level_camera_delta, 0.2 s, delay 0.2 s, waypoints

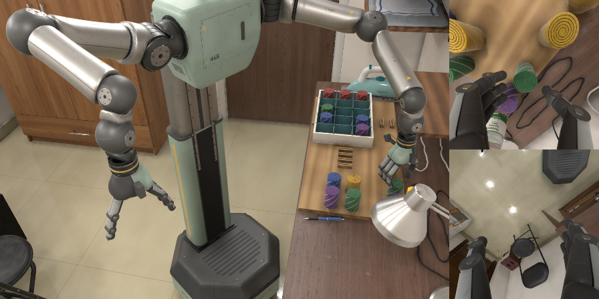R -246 693 656, 0 100 0, 77 0 64, 126, tips 0 -75 145, 23 74 147, 0 74 147, -23 74 147. L 533 1002 1073, 1 100 -1, 96 0 28, 61, tips 0 40 145, 23 -38 147, 0 -38 147, -23 -38 147. Base. Camera 1880, -4 61 79, 100 7 0

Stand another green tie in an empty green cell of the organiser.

R500500499 L501515501500500500499t500500500i500499500m500501500r500500500 B500500500
